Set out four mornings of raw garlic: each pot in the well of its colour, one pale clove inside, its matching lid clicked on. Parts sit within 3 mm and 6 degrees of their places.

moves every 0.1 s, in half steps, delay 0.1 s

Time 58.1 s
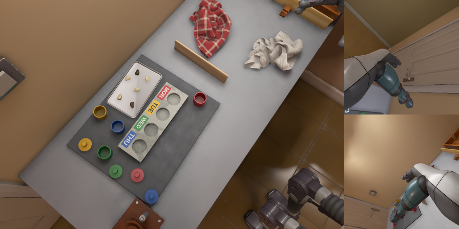C572 R599631355414508449450513586119t521486652i530630654m506630655e710728367 L463607216414518548537457582119t521513652i530370654m506370654e549621112

hold
B500502500
B499506500
B497511500
B495517500
B494523500
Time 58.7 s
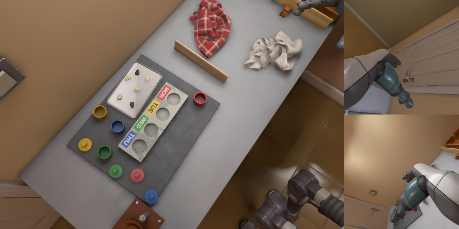C572 R598631353414508449450513586119t521486652i530630654m506630655e709728365 L462607215414518548537457582119t521513652i530370654m506370654e548621110

B494528500
B493532500
B492535500
B491537500
B491538500
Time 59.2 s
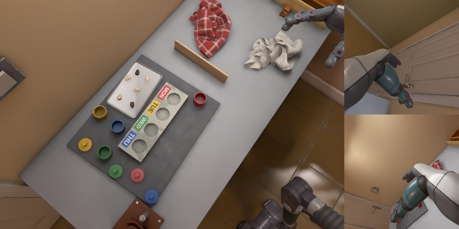C572 R588631340414508449450513586119t521486652i530630654m506630655e700728353 L451607202414518548537457582119t521513652i530370654m506370654e539621098

B491538500
B491537500
B492535500
B493532500
B494528500
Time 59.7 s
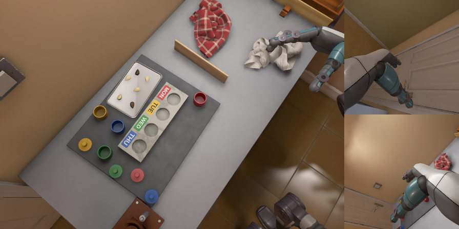C572 R576631325414508449450513586119t521486652i530630654m506630655e688728338 L439607186414518548537457582119t521513652i530370654m506370654e527621083

B494523499
B495518499
B497513500
hold
hold
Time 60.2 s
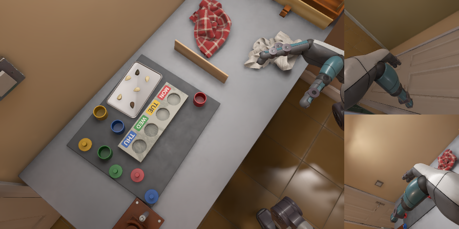C572 R569631316414508449451513586119t521486652i530630654m506630655e681728329 L433607178414518549537457582119t521513652i530370654m506370654e520621074

hold
hold
hold
hold
hold
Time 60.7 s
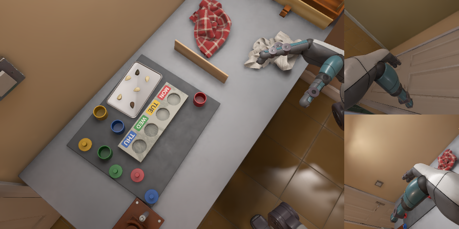C572 R570631317414508449451513586119t521486652i530630654m506630655e681728329 L433607178414518548537457582119t521513652i530370654m506370654e520621074

hold
hold
Re521488506
Re553470514
Re576454516
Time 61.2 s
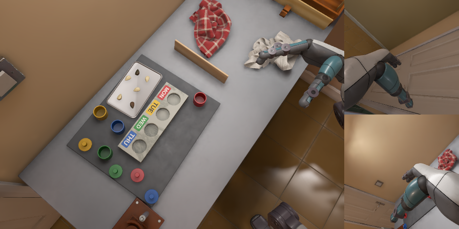C572 R569631317414508449451513586119t521486652i530630654m506630655e682727329 L433607178414518548537457582119t521513652i530370654m506370654e520621073

Re582448516
Re580444515
Re577440515
Re574438512
Re571436510
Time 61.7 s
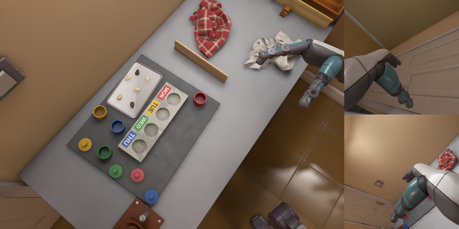C572 R569631317414509449450513586119t521486652i530630654m506630655e701713333 L433607178414518548537457582119t521513652i530370654m506370654e520621073

Re568432507
Re563430507
R502500501e559430503
Re553430501
Re551430500
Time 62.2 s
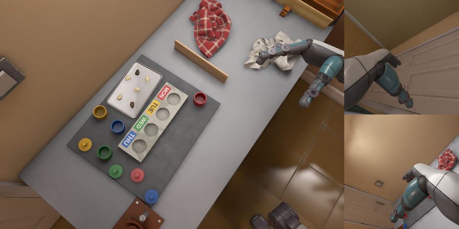C572 R569631317414509449450513586119t521486652i530630654m506630655e718696335 L433607178414518548537457582119t521513652i530370654m506370654e519621073

Re544430499
Re540432498
Re535436497
Re529438495
Re527444495
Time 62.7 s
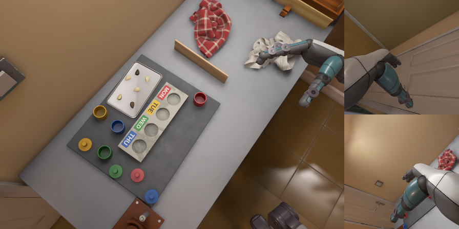C572 R569631317414508449450513586119t521486652i530630654m506630655e729679335 L433607178414518548537457582119t521513652i530370654m506370654e519621073

Re522446494
Re519454495
Re517458495
Re514462495
Re511466496
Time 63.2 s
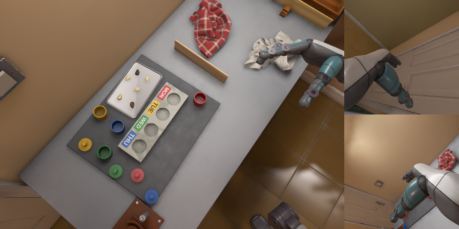C572 R569631317414508449450513586119t521486652i530630654m506630655e735666334 L433607178414518548537457582119t521513652i530370654m506370654e519621073

R500500500e511468496
Re508472496
Re508474496
Re505476497
Re505476497
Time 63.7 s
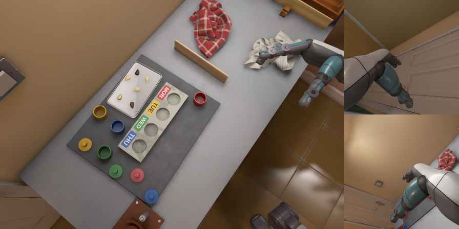C572 R569631317414508449450513586119t521486652i530630654m506630655e738658333 L433607178414518548537457582119t521513652i530370654m506370654e519621073

Re505478497
hold
hold
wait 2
Ri498500500m500484500
Ri495500500m500452488
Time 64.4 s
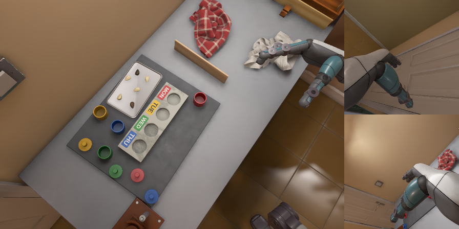C572 R570631317414508449450513586119t521486652i530630654m506630655e739654332 L433607178414518548537457582119t521513652i530370654m506370654e519621073

Ri493500499m502432459
Ri494500499m503447443
Rm503476455
hold
hold
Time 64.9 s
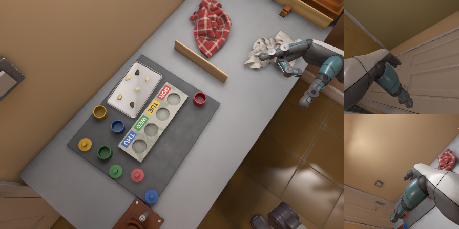C572 R570631317414508449450513586086t521486652i522629653m508555599e739654332 L433607178414518548537457582119t521513652i530370654m506370654e519621073

hold
hold
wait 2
R477508497502504494500t500501500i500492502e470500522
R452516493503508490500t500504501i500488502e433516547
R423524488504512482500t500507501i500487501e390528572
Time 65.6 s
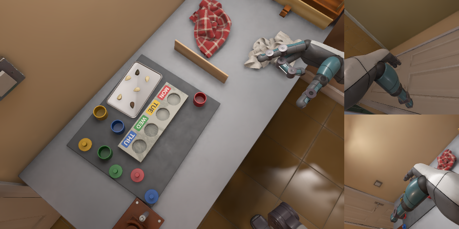C572 R567632316414511451452513587082t522487652i522624654m509554593e737655333 L434607178414518548537457582119t521513652i530370654m506370654e519621074

R407532486504516478500t500510501i500489500e360532581
R398534484507518478500t500511500i500490500e337522578
R398538484507518478500t500510500i500490500e330514565
R401540483507518478500t500510500i500490500e332506552
R401542483506518477500t500510500i500494500e332496539
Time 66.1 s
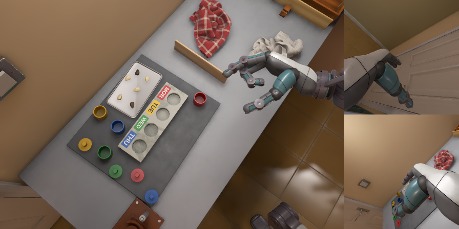C572 R543641314411528463467517593057t522503653i522605654m509554593e702661351 L433607178414518548537457582119t521513652i530370654m506370654e519621074

R403546485507520475500t500511500i500495500
R403548485507520475500t500511500i500496500
R404550483509518476500t500505500i500492500m500500499e345488506
R406554484507518478500t500499500i500499500e351486495
R407556486507518478500t500501500e356486486
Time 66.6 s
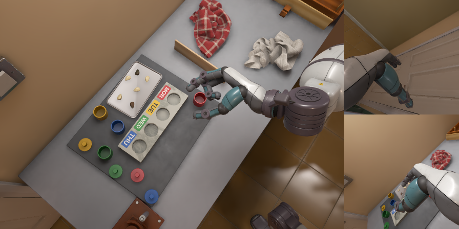C572 R519654311414547479485516598038t522516653i522595654m509554593e661660357 L433607178414518548537457582119t521513652i530370654m506370654e519621074

R409558487506520477500t500503500e359490479
R410558485507518478500e364490469
R411562486509518476500e373492464
R414566486509518476500e377494457
R416566487507518478500e382496453
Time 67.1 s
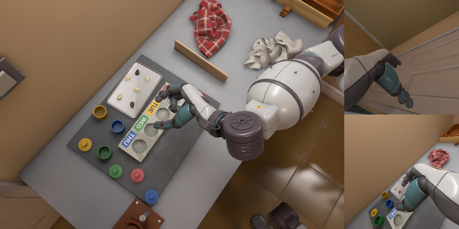C572 R496670308424564495503512599038t522518653i522598654m509554592e627657352 L433607178414518548537457582119t521513652i530370654m506370654e519621074

R417572486506518477500e387502447
R417572489506518477500e390506442
R419572487507518478500e395506436
R425574489506518479500e402512433
R437560489506516482500e420508440
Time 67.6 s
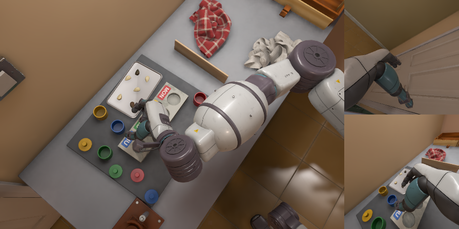C572 R475689305439578509521504598037t522518653i522598654m509554592e599658338 L433607178414518548537457582119t521514652i530370654m506370654e519621074

R455548493505510487500e442508454
R477526497502506494500
hold
hold
hold
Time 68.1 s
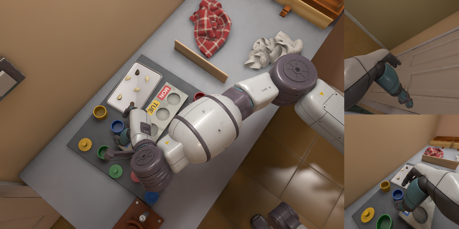C572 R468697304446583515528500596037t522518653i522598654m509554592e586660328 L433607178414518548537457582119t521513652i530370654m506370654e519621074

R484512508t500501500i500498500
R472526513t500505500i500495500
R476540511501498498500
R491540505i500495500
R500526500t499503500i500496500e501510498
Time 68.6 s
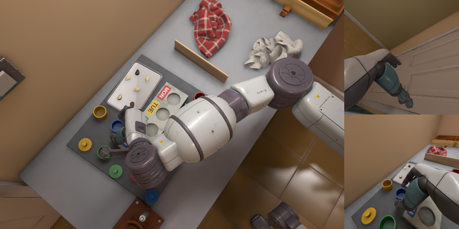C572 R464703306446583515527500596031t522523653i522593654m509554592e584662326 L433607178414518548537457582119t521513652i530370654m506370654e519621073

Rt499503500i500496500
Rt500504500i501496500
R500502500t500504500i500496500
Rt500504500i500496500
Rt500501500i500499500
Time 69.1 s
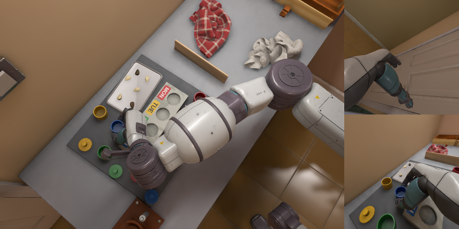C572 R464705306446583515527500596024t521527653i522588655m509554592e585663326 L433607178414518548537457582119t521513652i530370654m506370654e519621073

R502496501500498500500t500503499i500497499
R503482500500488500500t501508499i501493499m500500497
R506464499500474500500t501512498i502489498m500499496
R513456493499466502500m500500496e546472541
R523460487499462502500t500512498i501488498m500500496e554472545
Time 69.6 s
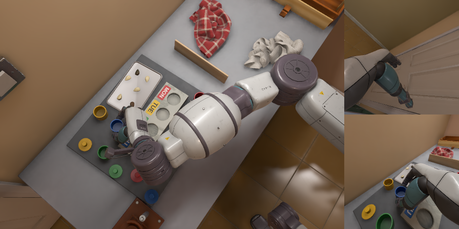C572 R464700306445583509515499599021t522529653i523586654m509553589e587662329 L433607178414518549537457582119t521513652i530370654m506370654e519621073

R530468481500460500500m500500496
R535478474500460500500t501512498m500500496
R538492471497462500500m500500496
R539498470497462500500e560500537
R541502471498460499500m500500497e561500535
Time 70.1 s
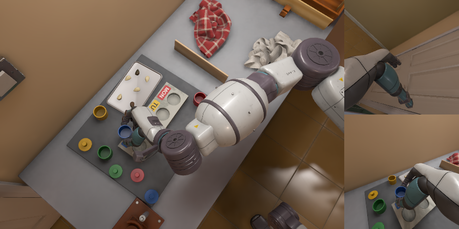C572 R473694299445583490482500598021t521529653i522586655m509554583e602658340 L433607178414518549538457582119t521513652i530370654m506370654e520621073

R539504470500460500500e559502531
R534510473499464502500m500501498e553508526
R529514479497468500500
R517512488497480500500m500502498
hold
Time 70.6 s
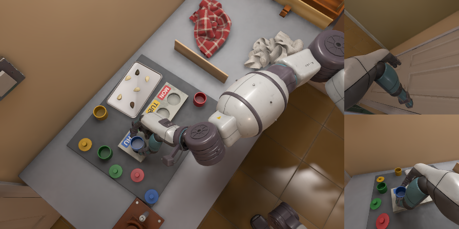C572 R482696291450583474452499588022t521529653i522586655m509555580e615659347 L433607178414518549538457582119t521513652i530370654m506370654e520621073

R500502500500498500500
R500500500
R500500500
R500502500
R498512499498500499500
R498522499
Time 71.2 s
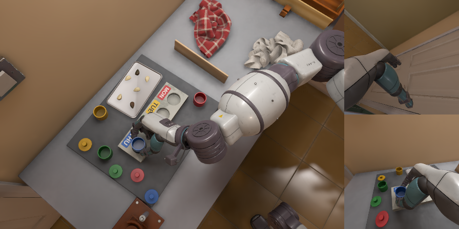C572 R482697291451583473451499587022t521529653i522586655m509556578e617659348 L433607178414518548537457582119t521513652i530370654m506370654e519621073

R498528499
R499526502499502502500e503512500
R500516500e503506500
hold
hold
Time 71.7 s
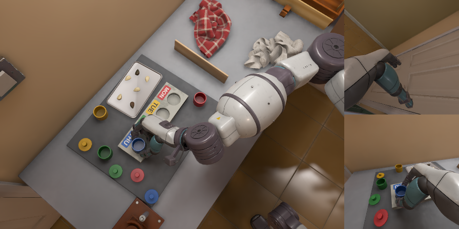C572 R482702291450582472451500587022t521529653i522586655m509556578e617662347 L433607178414518548537457582119t521513652i530370654m506370654e519621073

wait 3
Rt501508498i501491498
R500500500t500503500i500497500
Rt500499500i500501500
hold
Rt500499500i500501500
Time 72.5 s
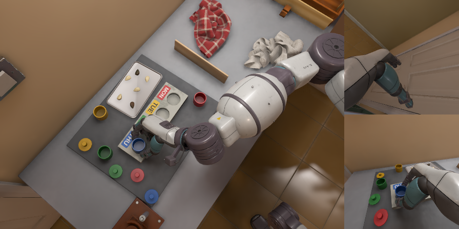C572 R482702291450582472452500587024t522528653i522587655m509556578e617662347 L433607178414518548537457582119t521513652i530370654m506370654e519621073

Ri500501500
Rt500497500i500503500
Rt500493500i499507500m500499504
Rt500489499i499511499m500498508
Rt500493500m500498509
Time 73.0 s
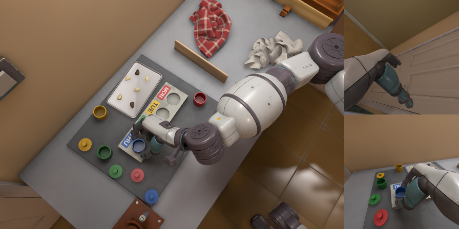C572 R482702291450582472452500587029t522524653i522591655m509556579e617662347 L433607178414518548537457582119t521513652i530370654m506370654e519621073

Rt500497500m500500509
R497496500500498500500i500500501
R492480501500490500500t500501500i500498501m500501504
R482466501500480500500i500498500
R463462499500472500500
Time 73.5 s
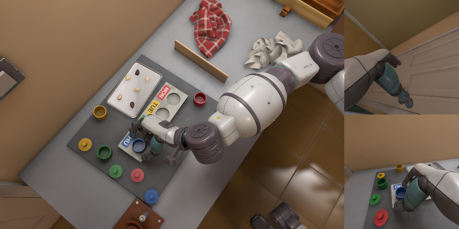C572 R481701291451582471449500586039t522518653i521599655m509555592e617662347 L433607178414518548537457582119t521513652i530370654m506370654e519621073

R445468495500468500500e484478495
R434480494499466502500e469480488
R431490494499466502500e464488484
R428500494499466502500e458496479
R431500494499468502500e457498477
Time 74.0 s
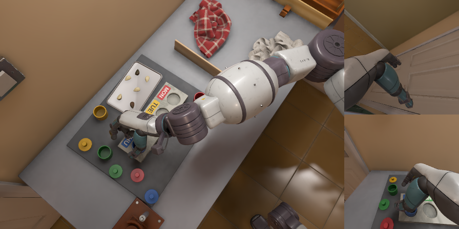C572 R468694289462583459428501569038t522518653i521598654m509555593e612657345 L433607178414518548537457582119t521513652i530370654m506370654e519621074

R442510496499472502500e463506479
R457514497500478503500e471510482
R476512499500488503500
hold
hold
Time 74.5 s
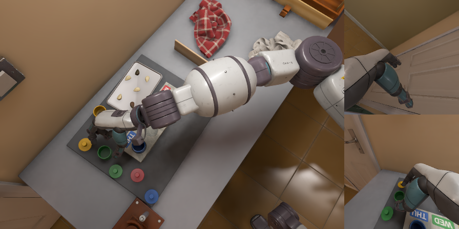C572 R455696288471582451414500551038t522518653i521598654m509555593e603657340 L433607178414518548537457582119t521513652i530370654m506370654e519621073

hold
R499520492t500502500i500498500
R494538485t500504500i501495500
R495548486t500504500
R498540496t500504500i500496500e501522498
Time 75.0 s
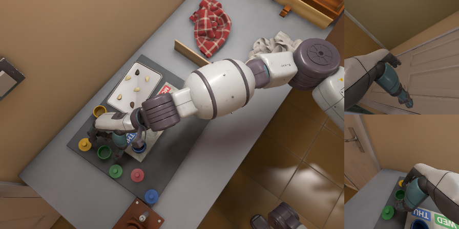C572 R455700286471582451414500551035t522520653i521596654m509555593e602660340 L433607178414518548537457582119t521513652i530370654m506370654e519621073

R500526500t500504500i500496500e504510501
Ri500496500
Rt500504500i500496500
Rt500504500i500496500
Rt500504500i501496500
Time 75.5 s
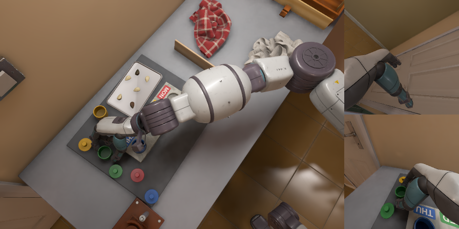C572 R455705286471582451414500551026t521526653i522589654m509555593e602662339 L433607178414518548537457582119t521514652i530370654m506370654e519621073

Rt499500500i500499500
R502496501t500503499i500497499
R506478502500506500500t501508499i501493499m500499496
R513458505500514500500t501512498i501489498
R533444516500522500500m500500496
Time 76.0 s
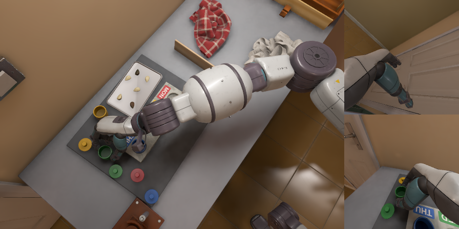C572 R455703286469582452416500554022t522528653i522587654m509554590e602662340 L433607178414518548537457582119t521514652i530370654m506370654e519621073

R557442527500526500500t501512498i502489498m500500496e548466530
R577454538500528500500m500500496e567470537
R588472544500528500500m500500496e573482537
R591484546500528497500t501511498m500500496e575492534
R591490546500528497500e575494531
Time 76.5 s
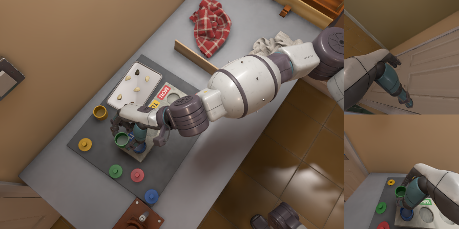C572 R472692295458582460431499572021t522529653i523586654m509554584e615656347 L433607178414518549538457582119t521513652i530370654m506370654e520621073

R588502544500528497500m500500496e573498527
R582520541500528497500e567508522
R556534529501522498500e541518512
R530544513501516498500m500501499e513520503
R509534502500508497500e498514499
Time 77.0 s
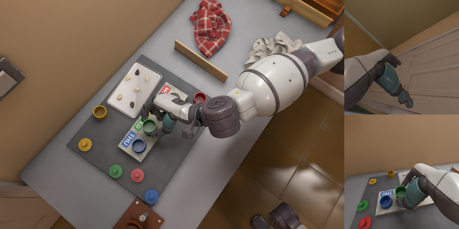C572 R491695305450582471449500586021t522529653i523586654m509554579e632657353 L434607178414518549538457582119t521514652i530370654m506370654e520621073

hold
R500500500
hold
hold
hold
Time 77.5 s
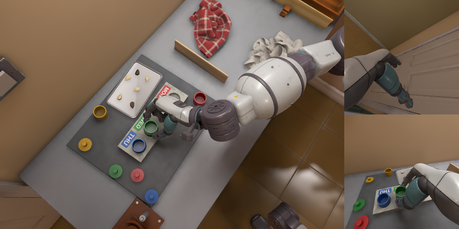C572 R491697305450582472451500587022t522529653i523586654m509555579e632659353 L433607178414518548537457582119t521513652i530370654m506370654e519621073

R500506500
R497512500501502498500
R499522502
R500528500
R500522500
hold
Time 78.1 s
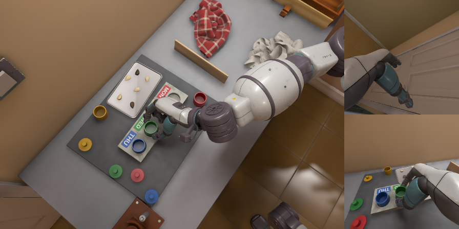C572 R491701305451583473452500588022t522529653i523586654m509555579e632661353 L433607178414518548537457582119t521513652i530370654m506370654e519621073

hold
hold
Rt501508498i501491498
R500502500t500503500i500497500
Rt500499500i500501500
R498500499
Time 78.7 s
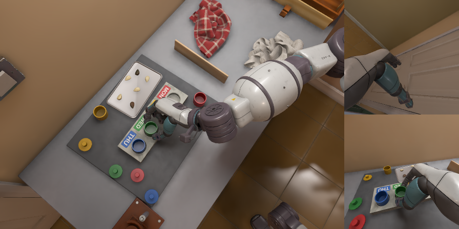C572 R491702305451583473452500588022t522529653i523587655m509555579e632662353 L433607178414518548537457582119t521514652i530370654m506370654e519621073

Rt500499500i500501500
Rt500499500
Rt500497500i500503500
Rt499492500i499507500m500499504
Rt499489500i499511500m500499508
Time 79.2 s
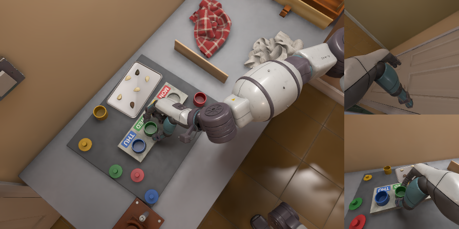C572 R491702305451583473452500588025t523527653i523589655m509555579e631662353 L433607178414518548537457582119t521513652i530370654m506370654e519621073

Rt499489500m500498509
Rt499494500i499506500m499500508
R499496502t499500500m499501506
R496478502500502500500t500503500
R483460505500506500500i499499500e484476498
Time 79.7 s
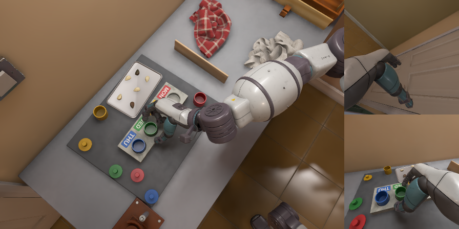C572 R491702305451583473452500588042t521515653i521600655m508554591e631662353 L433607178414518548537457582119t521513652i530370654m506370654e519621073

R457452512500512500500i500497500e457468489
R434460522502514501500e441472482
R418478527500514500500e429486474
R413494531500516500500m500500501e427496470
R410504531502516501500e425502466
